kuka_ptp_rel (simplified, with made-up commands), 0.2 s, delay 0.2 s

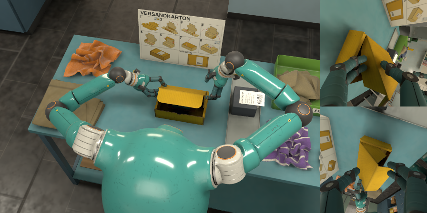R joints 79 64 -53 111 -81 80 43, 440 -123 1021, 6 36 -93, -93 -32 -18, 63, tips 0 -40 145, 12 39 147, -12 40 147. L joints 41 57 -33 114 -97 52 -15, 465 99 927, 29 -72 -63, 35 -53 77, 30, tips 0 24 145, 12 -23 146, -12 -23 146. Torso joints 478. Base. Camera -466 -176 2287, 52 16 -84, 22 -97 -5

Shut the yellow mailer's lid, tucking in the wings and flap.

R: PTP_REL {A1 3.83, A2 -9.26, A3 -3.28, A4 -8.36, A5 2.65, A6 3.28, A7 9.45}
R: GRIP(62.9)
L: PTP_REL {A1 0.02, A2 -0.01, A3 -0.02, A4 0.02, A5 -0.05, A6 0.01, A7 0.05}
L: GRIP(27.3)
